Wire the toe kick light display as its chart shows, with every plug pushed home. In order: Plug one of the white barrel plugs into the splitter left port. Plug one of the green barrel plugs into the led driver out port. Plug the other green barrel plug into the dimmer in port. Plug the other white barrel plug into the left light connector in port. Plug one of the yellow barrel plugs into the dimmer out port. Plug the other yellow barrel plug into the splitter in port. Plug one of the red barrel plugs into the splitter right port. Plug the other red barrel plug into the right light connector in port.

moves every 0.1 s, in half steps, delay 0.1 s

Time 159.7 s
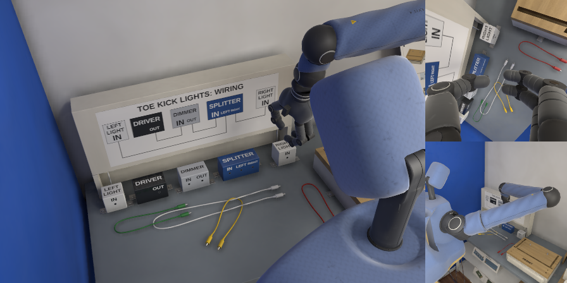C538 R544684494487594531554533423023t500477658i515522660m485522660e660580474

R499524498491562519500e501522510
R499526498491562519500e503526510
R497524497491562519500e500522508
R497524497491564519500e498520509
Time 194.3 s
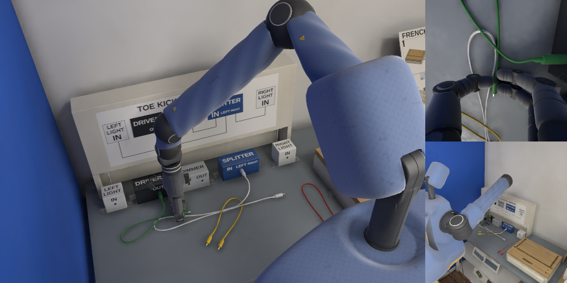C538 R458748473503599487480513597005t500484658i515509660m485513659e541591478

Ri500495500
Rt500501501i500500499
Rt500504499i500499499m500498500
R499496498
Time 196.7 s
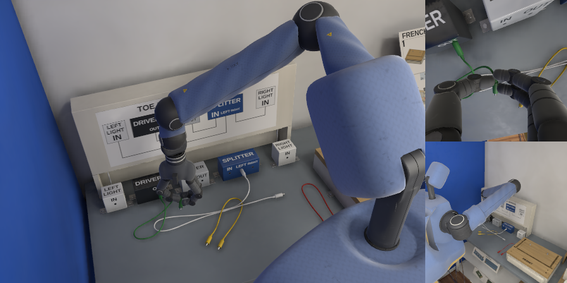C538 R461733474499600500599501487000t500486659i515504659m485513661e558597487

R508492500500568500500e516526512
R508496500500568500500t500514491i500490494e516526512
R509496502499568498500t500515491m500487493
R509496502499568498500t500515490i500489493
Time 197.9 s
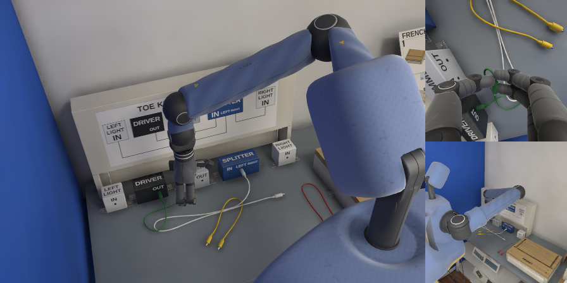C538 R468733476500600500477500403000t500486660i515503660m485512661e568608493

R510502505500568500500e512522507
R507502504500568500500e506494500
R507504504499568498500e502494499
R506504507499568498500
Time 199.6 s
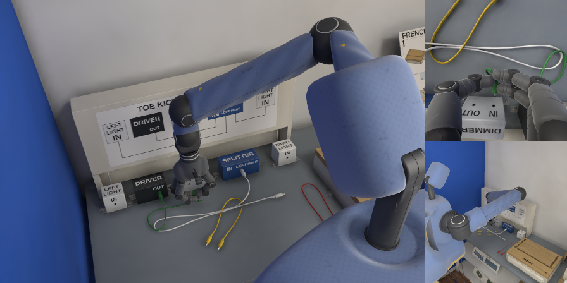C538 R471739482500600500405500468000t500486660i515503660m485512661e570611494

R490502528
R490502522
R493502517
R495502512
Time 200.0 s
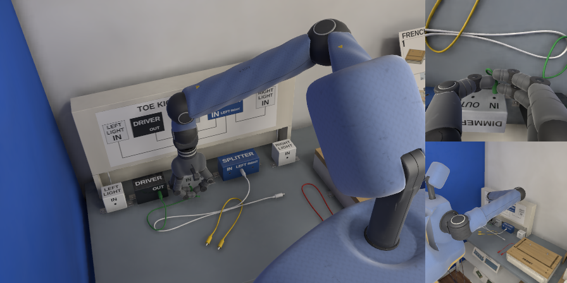C538 R468740489500600501405500469000t500486660i515503660m485512661e569612494

R497502509
R496502507
R495502510m500485492
R493500512
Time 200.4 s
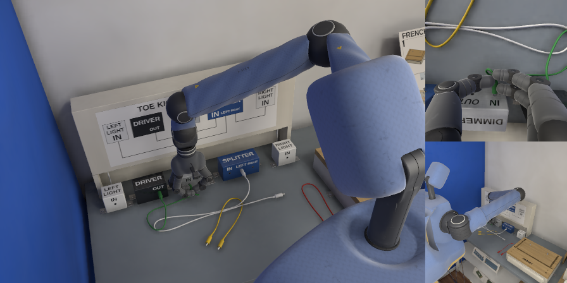C538 R468741491500600501405500469000t500486660i515503660m485511660e568613494

R494498516
R493498519t500518488
R493498519
R493498519
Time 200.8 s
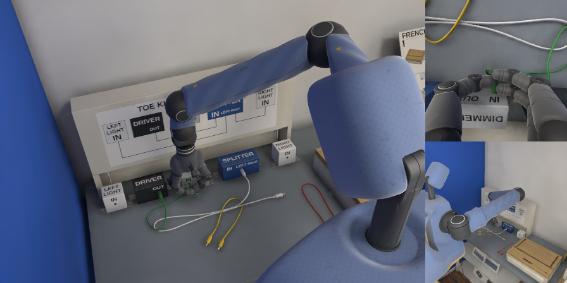C538 R467741493500600501405500469000t500486660i515503660m485511660e567613494

hold
hold
R498500507
R501498496e504496501
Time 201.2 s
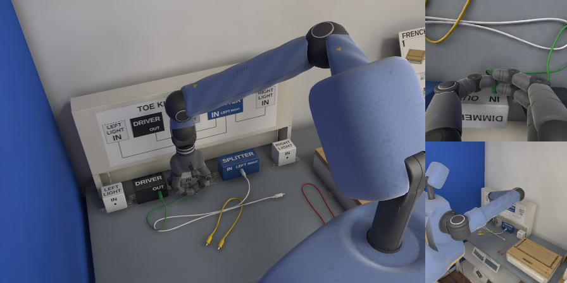C538 R467741493500600501405500469000t500486660i515503660m485511660e567613494

R503498495e502494499
R501498496500500500500
hold
hold
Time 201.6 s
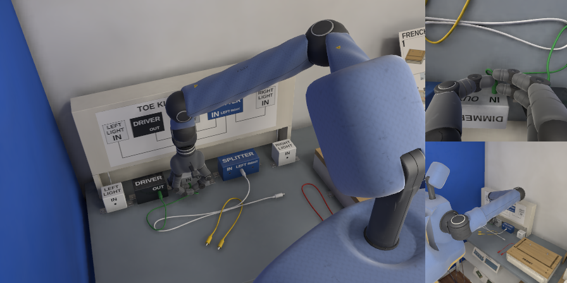C538 R467741493499600502405500469000t500486660i515503660m485511660e568612494

R499498498t500516489i500490493m500488493
R498498499t500506495i500502497m500497496
Rt500495498i500515500m500507499
R500496500t500490499i500517500m500511500
Rt500489500i500518501m500511501
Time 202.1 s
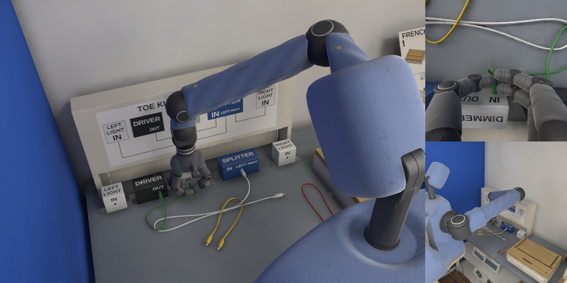C538 R467741493499600502405500469005t500484658i515510659m485514659e568612494

R501494498t500493501i500509501m500507501
R501486496t500498500m500502500
R501478496
R501466489t500501500i500499500
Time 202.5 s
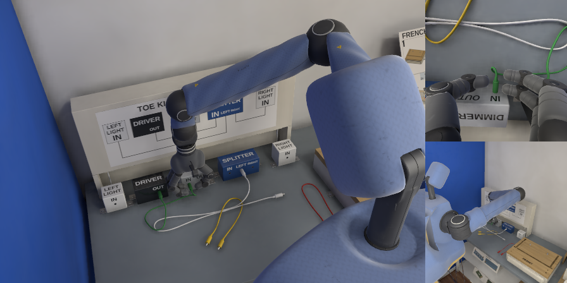C538 R467739493499600502405500469024t500476659i515523660m485523660e569611494

R507456481500502500500
R525450465503508503500
R546450453507518508500e564468506
R571464466513532517500e598466508
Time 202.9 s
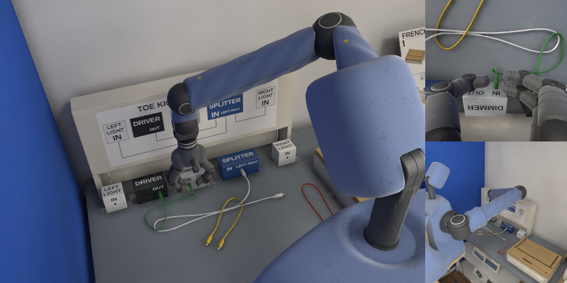C538 R472730487497600504404498473023t500476659i515522660m485522660e578604494

R588484486520544525500e627488512
R591496498520550532500e635512512
R588500501515554529500
R587500503506558521500
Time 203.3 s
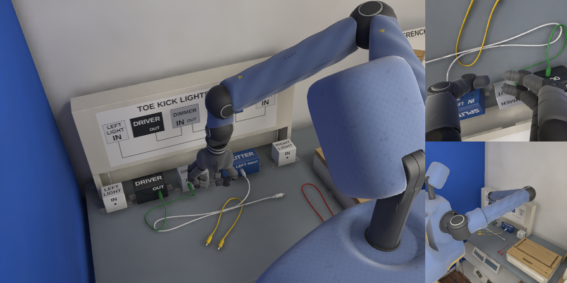C538 R488726485483597519402482501023t500476659i515522660m485522660e599602496

R587500505496560516500e591518498
R586498508491562513500e588512495
R588496507489562512500e587512491
R586498508480560504500e574508488
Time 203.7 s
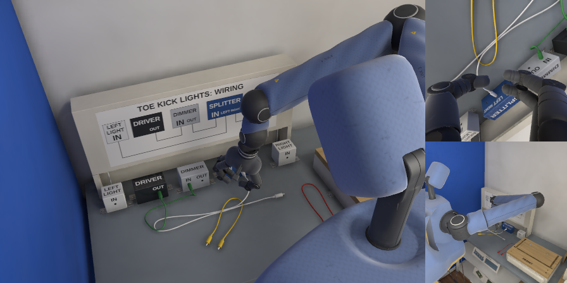C538 R507726487480594528416469544023t500476659i515522660m485522660e619606495

R582498509472556496500e561496486
R580504510467554489500e544488487
R578510508464548484500e539498490
R566520505469538486500e534516494
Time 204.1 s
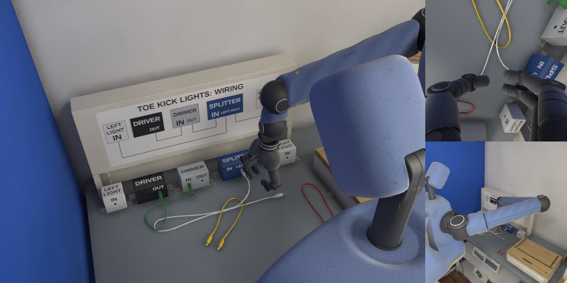C538 R527727489490598517445481581023t500476659i515522660m485522660e634605492

R553528503478530490500
R535524500489518493500
R520516498497508497500
R510508497
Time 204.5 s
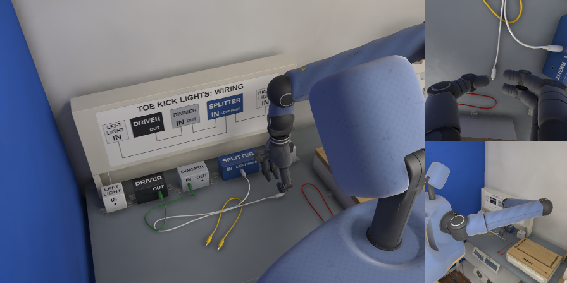C538 R539733490499600501464499593023t500477659i515522660m485522660e640609491

R503504497499502498500
hold
R499498498500500500500
hold
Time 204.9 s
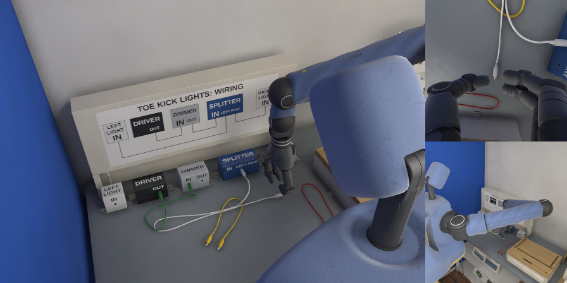C538 R541735490500600500466500594023t500477659i515522660m485522660e641610491

hold
R493510496
R486526494500502500500
R485542492
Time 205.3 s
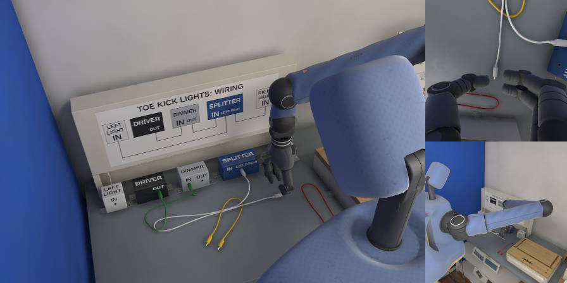C538 R540737490500600500466500594023t500477659i515522660m485522660e639612492

R485548492502504499500e483528511
R491540492e486522508
R496522495e495516504
R499512496
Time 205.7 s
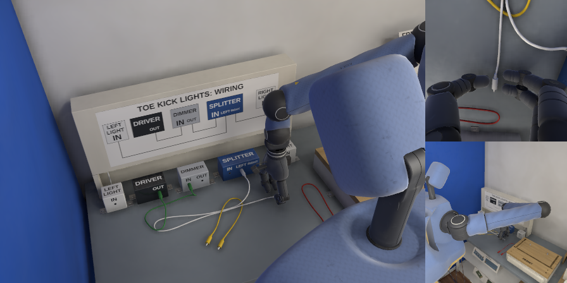C538 R538745489501600500468500595023t500477659i515522660m485522660e636616494

R499504498
hold
R499498498
hold
hold
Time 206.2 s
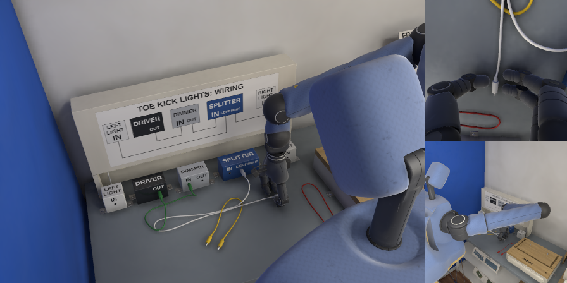C538 R538748489500600500468500595023t500477659i515522660m485522660e635617494

R499500498t500504500i500496500m500496500
R498502499t500505500i500495500m500495500
Rm500495500
R499498496t500504500i500495500m500495500
Rt500503500i500495500m500495500
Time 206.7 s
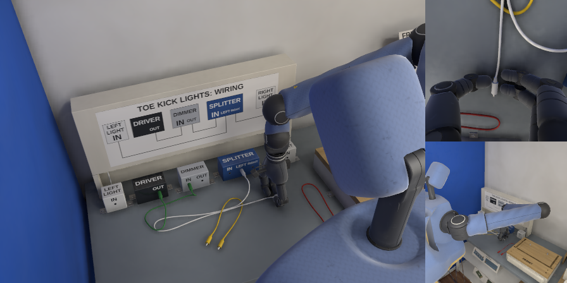C538 R537748489500600500468500595015t500481659i515518660m485518660e635617494

Rt500503500i500495500m500495500
Rt500504500i500495500m500495500
Rt500504500i500495500m500495500
Rt500499500i500495500m500501500
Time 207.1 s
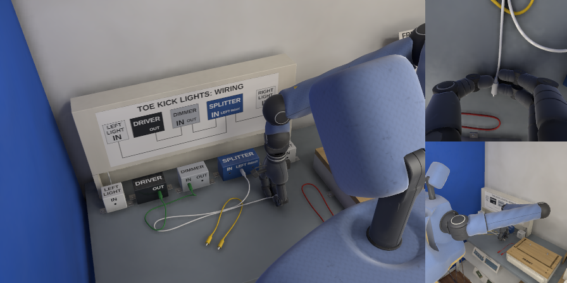C538 R537748488500600500468500595006t500484659i515512660m485513661e635617494

Rt500498499i500495499m500501499
Ri500494499
Ri500494499
Ri500495500
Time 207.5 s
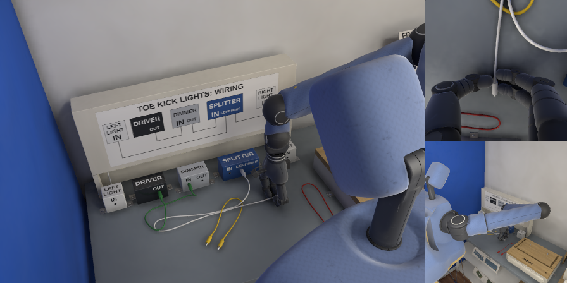C538 R537748488500600500468500595006t500483659i515508660m485514660e635617494

Rt500506497i500498498m500496498
R499494498t500509496i500496497m500493497
R499490498t500510496i500496496
R499480498i500495497m500493497
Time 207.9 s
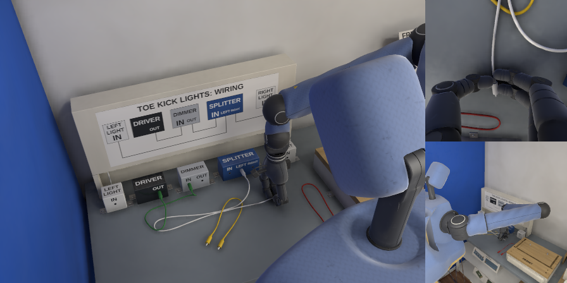C538 R537748489500600500468500595002t500485658i515505660m485513660e635617494

R498470499500498500500
R497452497500496500500t500507496
R492434494502492501500e508464491
R472424490507486504500e498452492
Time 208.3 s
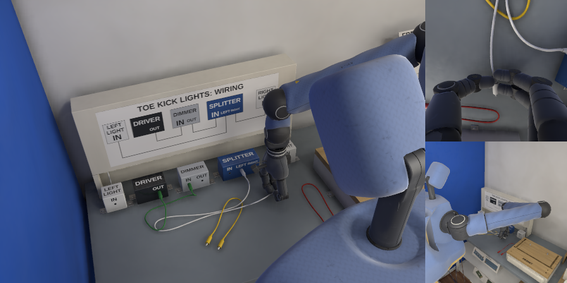C538 R537742489500600500467500594000t500486658i515505659m485513660e637614493

R449426482512480505500e479456498
R427450474517474507500t500508496i500494497m500491496e456472505
R410474471519472509500e436482511
R405492470520472511500t500509495i500493496e431496512
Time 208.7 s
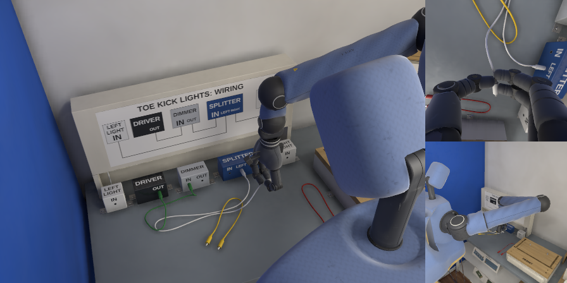C538 R524727485494599511451487586000t500486658i515505659m485513660e626603494

R405496470520470513500t500510495m500490496e434506511
R407498467520468513500t500512494i500491495m500489495e432508510
R407498467519466509500t500513492i500490494m500487493e425506508
R403498468514464506500t500515491i500489493m500486493e422508504
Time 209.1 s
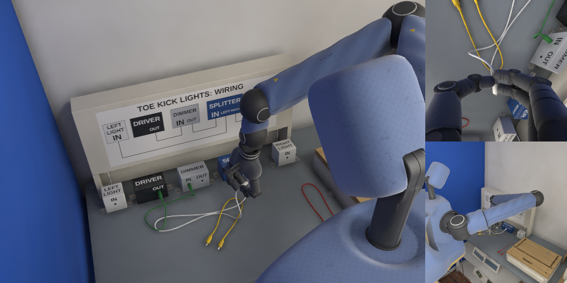C538 R503727479482596523434471569000t500487658i515504659m485513660e608603496

R403498470511464503500t500516490i500488493m500485492e426508503
R403498470508464500500e423506500
R403498470508462498500e424506498
R403498470507462496500e421506494
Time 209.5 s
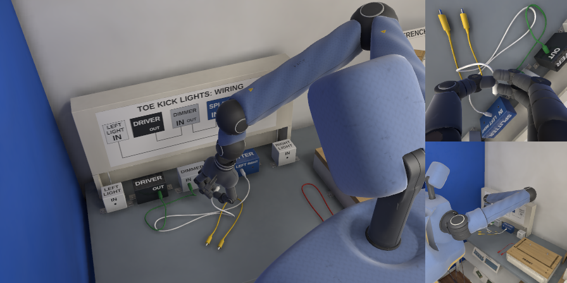C538 R484727473476594524420467549000t500487659i515503660m485512660e594603496

R403496470507464496500i500488492m500485492e422502492
R403498470505464496500e421504488
R404498472505464494500e420502484
R404496472502464491500e412502478
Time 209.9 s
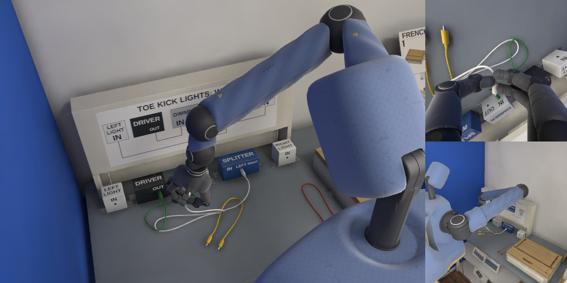C538 R460727466473594521407469519000t500487659i515503660m485512660e569603492

R402496471498466486500e404502472
R400496472494468481500e393500463
R400496472492468479500e386502455
R400494472489470478500e382502446
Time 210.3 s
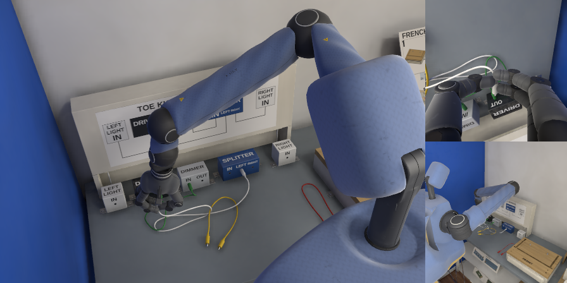C538 R438727460481598512402482495000t500487659i515503660m485512660e545602483

R403500475489472478500e376504435
R404514485492474481500e379520432
R412528499494478485500e388534433
R439540514497484490500
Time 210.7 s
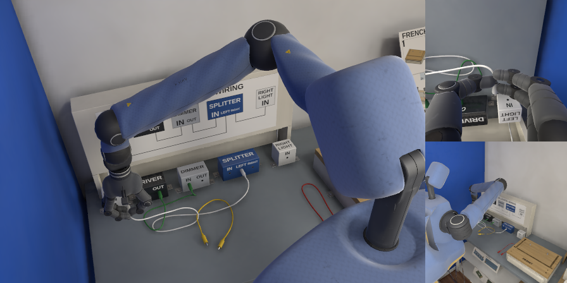C538 R419728456495600503403496477000t500487659i515503660m485512660e524603472

R467544522499488496500
R487534520
R497520518
R500510508502500501500
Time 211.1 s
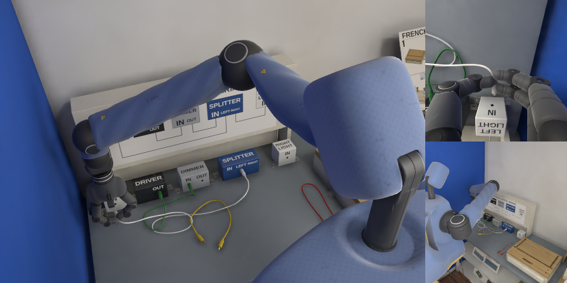C538 R410737460500600499405500468000t500487659i515503660m485511660e512610465

R501504502
hold
hold
hold
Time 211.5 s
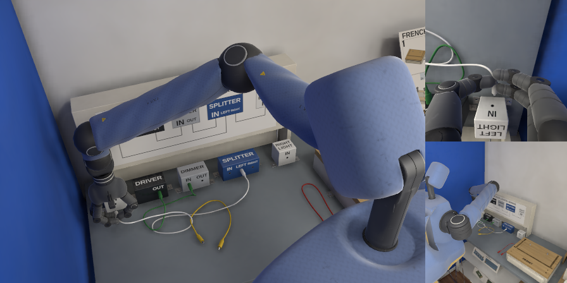C538 R410739461500600500405500468000t500487659i515503659m485511660e512611465

hold
hold
R502496499
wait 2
R501498498
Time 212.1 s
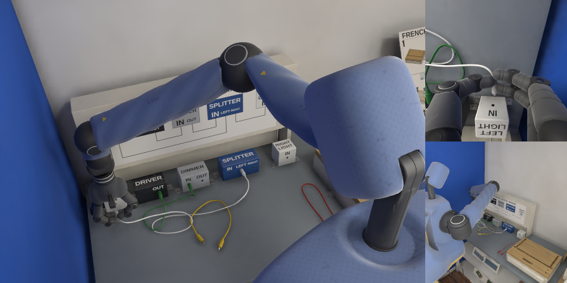C538 R410739461500600500405500468000t500487659i515503659m485511660e512611465

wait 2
R500500508504492501500
R499502523507484502500
R497502526507488502500
R495502525
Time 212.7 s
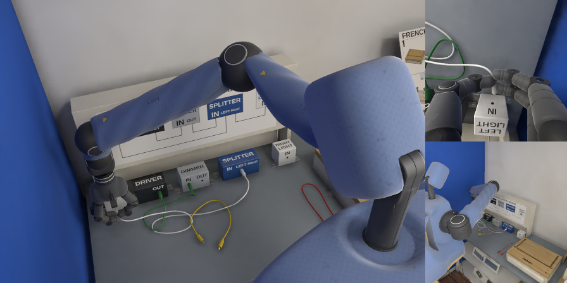C538 R410739464499600503408500462000t500487659i515502659m485511660e512610465

R493502519
R496504514
R497504509
R498502509
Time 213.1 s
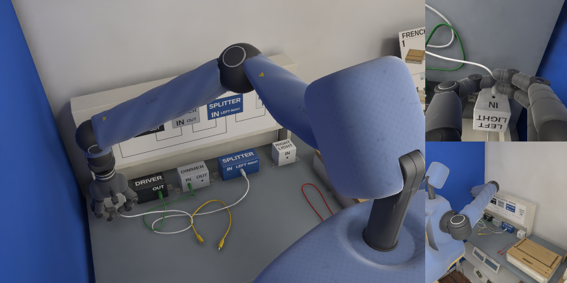C538 R408741469499600504408500460000t500487659i515502659m485511660e511612465

R498500509
R497498511
R494498516
R493498519
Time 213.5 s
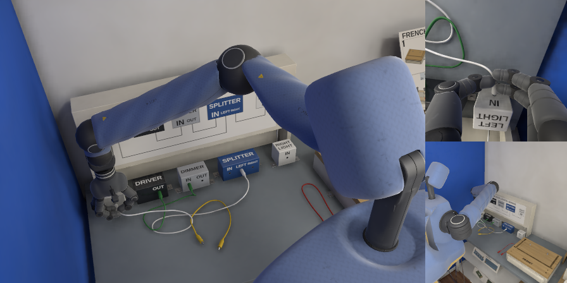C538 R408741471499600504408500460000t500487659i515502659m485511660e511613464

R494498521e489506493
R494498521e489500491
Re492502494
Rt500515491i500490494m500488494
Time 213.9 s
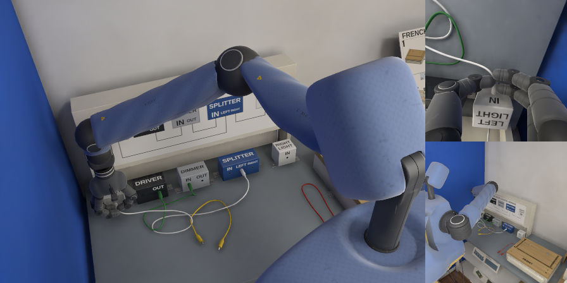C538 R407741472499600504408501460000t500487659i515503659m485511660e510612463

R497498518t500513492i500491495m500489495
Rt500511494i500493496m500491496
Rt500509495i500494496m500493497
Rt500506496i500496497m500495498
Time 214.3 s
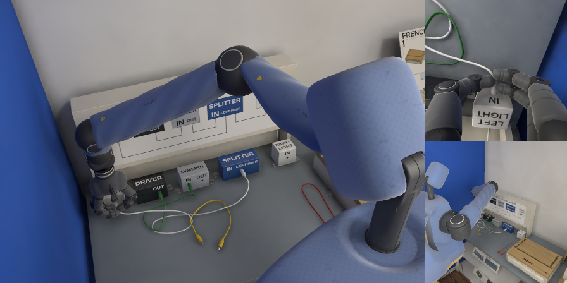C538 R407741472499600504408500460000t500487659i515503660m485511660e510613463

R500496508t500504498i500497498m500496499
R503496497
R505498494t500505497
Rt500506497i500495497m500495498
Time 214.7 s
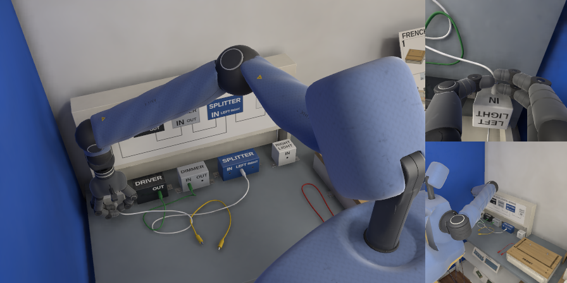C538 R407741472498600505408500461000t500486659i515505661m485511660e510612464

R503496497
Rt500507497m500494498
Rt500507496
R501498498t500504497i500499498m500497498
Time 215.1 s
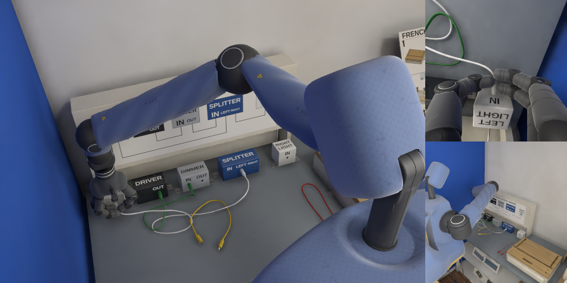C538 R407741472498600505408500460000t500486660i515504661m485511660e510612464

R502500499t500497498i500508499m500504499
Rt500491499i500516499m500509499
Rt500490501i500516500m500510500
R501496498t500492500i500512500m500508500
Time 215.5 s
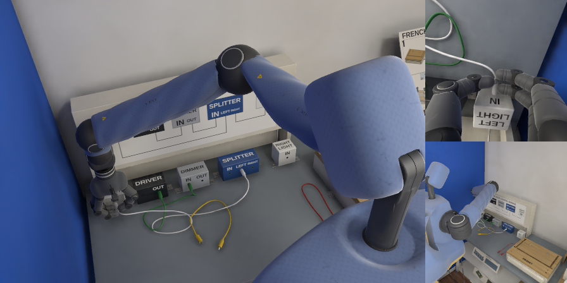C538 R408741472499600504408500460007t500484658i515511660m485515659e510612464

R502492499t500497500i500505500
R501486498m500501500
R501480496
R503470491
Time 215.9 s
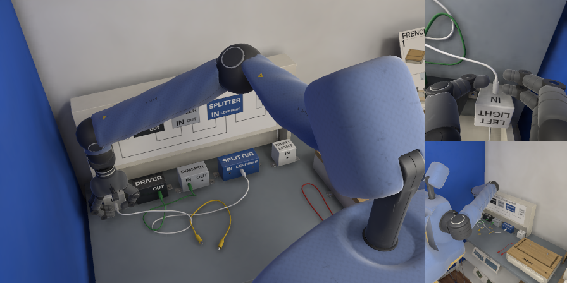C538 R408740472499600504408500460023t500476659i515522660m485522660e511611464

R506460484500498500500
R519450467501484502500
R535446450504468505500e540442515
R548460452509454510500e557438525
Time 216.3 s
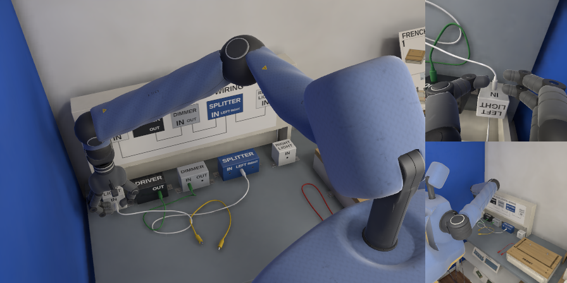C538 R411731467497600505412499453023t500476659i515522660m485522660e517601466

R557478466515442514500e572444533
R556492479518436518500e575454534
R554496484519434515500
R550498485522436510500
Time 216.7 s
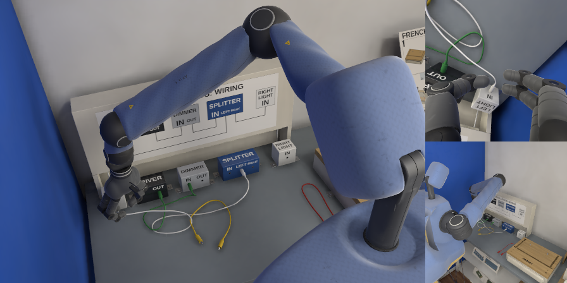C538 R422727460481597513442500419023t500477659i515522660m485522660e532588472

R548498486523436508500
R545498484524436503500e537464504
R544498487524436497500e524462495
R542498487522436491500e516464491
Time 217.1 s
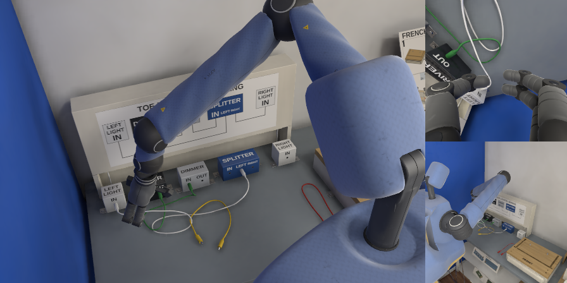C538 R433726457470593519487516402023t500477659i515522660m485522660e540579473

R540498488521436487500e511466488
R541498490521436485500e509466487
R540498488521436485500e516480497
R540498488521436485500e527500515
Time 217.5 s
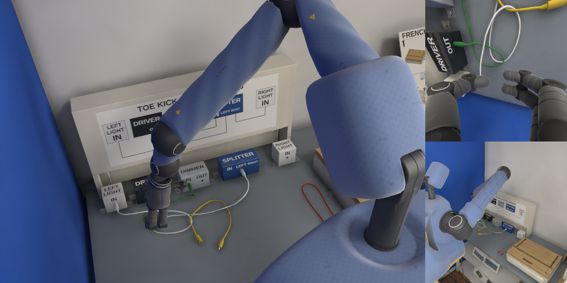C538 R441727456469593519531529410023t500477659i515522660m485522660e542573470

R540498488521436485500e524498512
R541498490518436484500e528506517
R540498488517436480500e525506515
R542498487512436478500e515490500
